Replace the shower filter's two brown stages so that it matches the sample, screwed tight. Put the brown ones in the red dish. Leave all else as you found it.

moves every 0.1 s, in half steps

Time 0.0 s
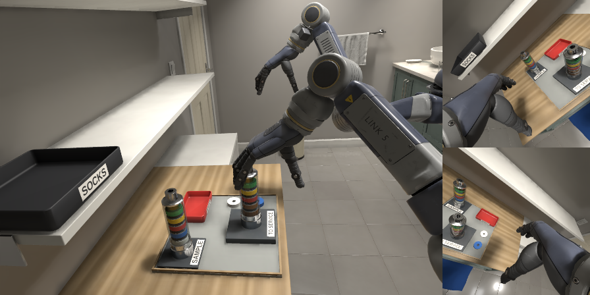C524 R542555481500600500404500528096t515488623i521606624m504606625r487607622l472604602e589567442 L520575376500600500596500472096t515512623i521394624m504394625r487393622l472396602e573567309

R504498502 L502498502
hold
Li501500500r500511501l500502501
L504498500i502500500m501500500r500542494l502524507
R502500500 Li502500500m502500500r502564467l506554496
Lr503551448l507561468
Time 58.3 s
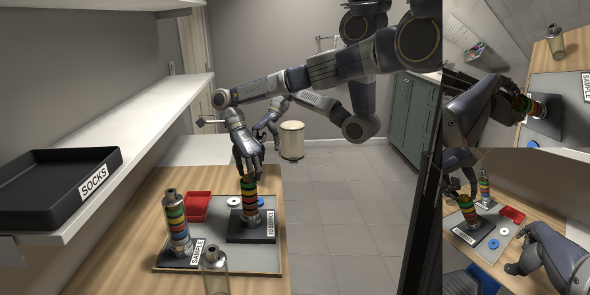C524 R532611494503591458400500493044t515507625i516587626m506544574r490540566l479539560e606587466 L511606437500600500459500591039t515480624i524427625m507426626r490459562l478460556e567534435

L504498498500606502500r500500502l500500502
L504498498500610500500r500500502l500500503e616534500
L502498498500610500500
L502500498500608500500r500500502e608534476
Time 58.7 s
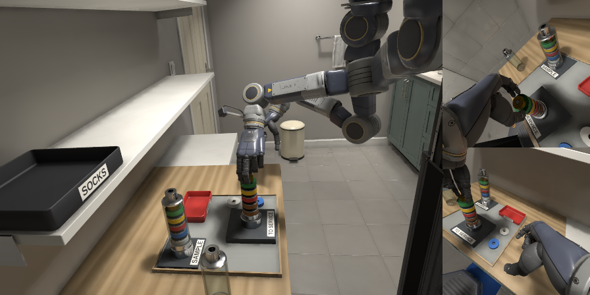C524 R532611494503591458400500493044t515507625i516587626m506544574r490540566l479539560e606588466 L511606437500600501540499592039t515480624i524427625m507427626r490459564l478461559e592541435

L502500498500608500500l501500501
L502500498500606500500r500501501e584520470
L502500498500598502500r500501501
L504500496500590502500
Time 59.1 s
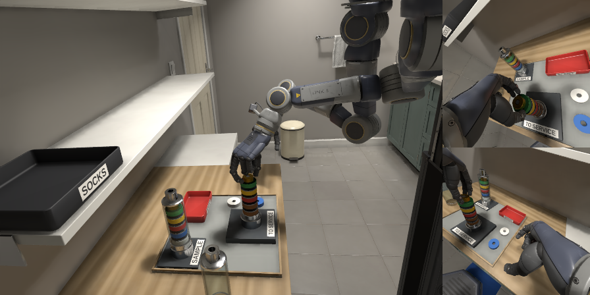C524 R532611494503591458400500493044t515507625i516587626m506544574r490540566l479539560e606587466 L511606437501600501593499537039t515480624i524427625m507427626r490460566l479461559e611546429

L502498496500584502500e526530472
L500498498498580502500
L500500498500580500500e492552468
L502500498500586500500
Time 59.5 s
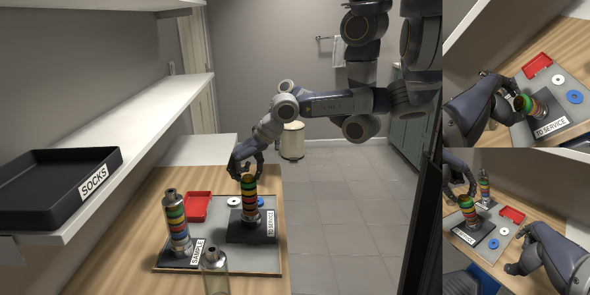C524 R532611494503591458400500493044t515507625i516587626m506544574r490540566l479539560e606587466 L511606436500600500597500477039t515480624i524427625m507427626r490460566l479461559e613554423

L502498500500592500500
L502498500502600500500
L502500500502606500500e410556468
L504502498500610498500
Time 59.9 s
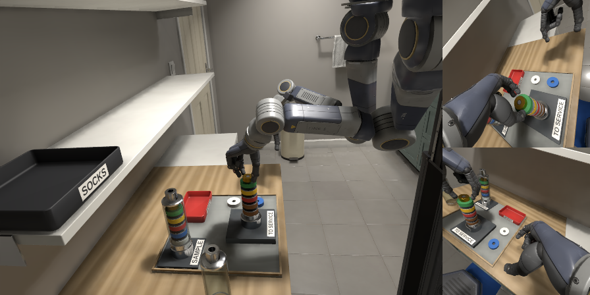C524 R532611494503591458400500493044t515507625i516587626m506544574r490540566l479539560e606587466 L511606437499600499553500415039t515480624i524427625m507427626r490460566l479461559e600569414

L504502498500610498500e390514494
L504502496500610498500
L504500498502610498500m500501500e394488502
L502500496502580498500t500491500i500509500m500505500
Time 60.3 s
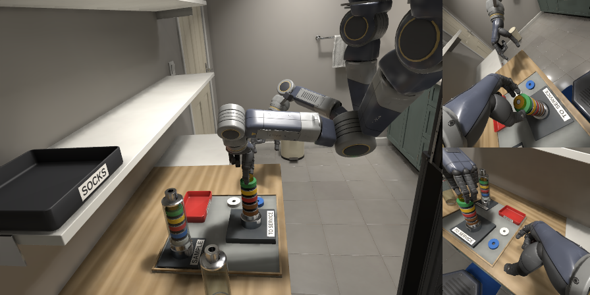C524 R532611494503591458400500493044t515507625i516587626m506544574r490540566l479539560e606587466 L511606437500600500475500403038t515480624i524427625m507427625r490460566l479461559e576570412

L502498496500534500500t500489500i500510500m500505500
L504498496t500494500i500505500m500506500
Lt500502500i500499500m500506500
Lt501492498i499506499m500504499
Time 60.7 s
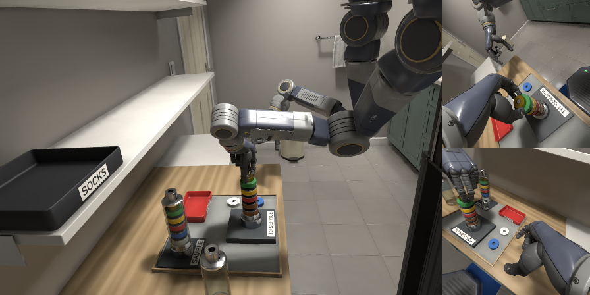C524 R532611494503591458400500493044t515507625i516587626m506544574r490540566l479539560e606588466 L511606437499600500468500405028t515475624i524432626m507433626r490460566l479461559e573570412

L500500498500498498500t503476493i498514497m499509496r500500497l500500498
L500500498500470498500t503470490i498516495m499512494
L502500498500426500500t503472490r500500497l501500497e566510500
L502498498500398502500t503471490i497516495m500512495r500500497
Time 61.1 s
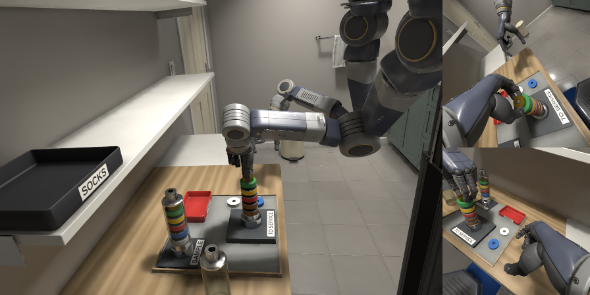C524 R532611494503591458400500493044t515507625i516587626m506544574r490540566l479539560e606587466 L511606437500600499505499400023t515472624i524434625m506435624r490460563l479461557e579571412

L502498500500390502500t503469489i497517495m500513495r500500497l501499498e606506498
L502498500502390500500t504468487i497518494m500514494r500500497l500500498e606490506
L500498500502392500500i497517495m499513495r500500497l500500498
L500500498500396500500t505472490i497514495m499512495l500500498e590450528
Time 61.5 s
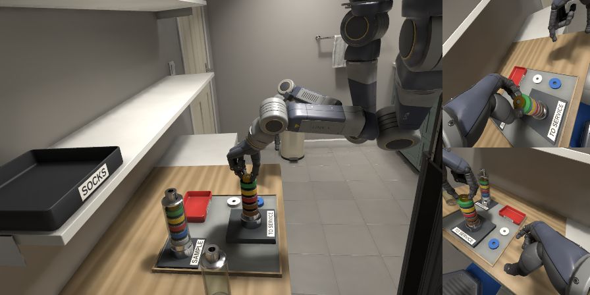C524 R532611494503591458400500493044t515507625i516587626m506544574r490540566l479539560e606587466 L511606437501600500570500429023t513473624i524435626m507435625r490460560l479460555e602569413

L500500498498400500500t505475491i498513496m499510496r500499497l500499498
L500500498498406500500t504478493i498512496m500508497l500499498
L500500498498414500500t503480494i498511497l500499498
L500500500500418500500m500507497r499499499
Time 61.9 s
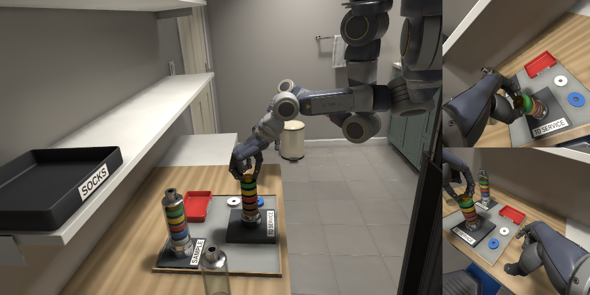C524 R532611494503591458400500493044t515507625i516587626m506544574r490540566l479539560e606587466 L511606437501600500600499500024t514473624i524434626m506435625r491459557l479459552e614553424

L500500500500418500500t503481495m500507498l500499499
L500500500500416500500i498510497r499499499
L500500498500414500500t505479494i498511497r500498499
L500500498498404500500m500508497
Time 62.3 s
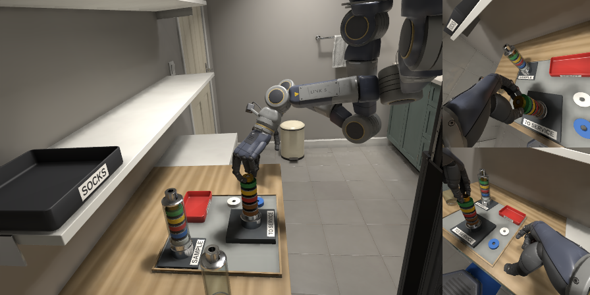C524 R532611494503591458400500493044t515507625i516587626m506544574r490540566l479539560e606587466 L511606437500600501579500561024t513473624i524434626m506434625r490458556l478458551e610547429

L500500498498394500500
L498500498500390498500e396464536
L498500496500390498500
L498500496500390498500
